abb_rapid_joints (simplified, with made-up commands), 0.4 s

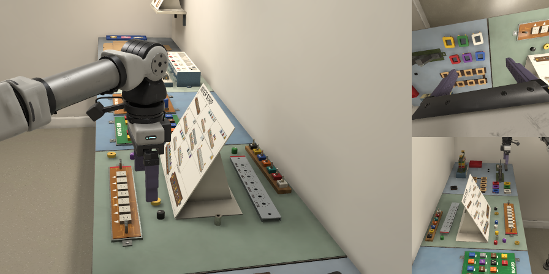R joints 84 105 -73 122 -68 95 -144, 600 -126 279, 0 0 -100, -9 100 0, 110. Torso joints 671. Base. Camera 540 -849 670, 21 90 -39, 98 -21 4
MoveAbsJ [83.6,105.4,-73.5,122.0,-68.3,95.4,-143.6], v10, fine, tool0;
g_MoveTo 110.0;
Set_torso [670.8];
Set_base [0.0,0.0,0.0];

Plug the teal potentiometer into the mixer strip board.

MoveAbsJ [76.2,102.0,-80.2,134.0,-74.2,88.6,-142.9], v300, fine, tool0;
